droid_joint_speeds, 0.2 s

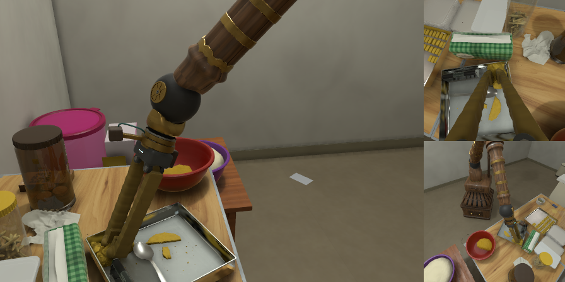R joints -27 46 93 44 28 99, 904 570 33, 16 44 -88, 94 -33 0, 10. Camera 426 906 539, 52 -73 -44, -81 -58 1

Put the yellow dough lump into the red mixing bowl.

[0.00, -0.03, 0.00, -0.05, 0.03, 0.06, 0.94]
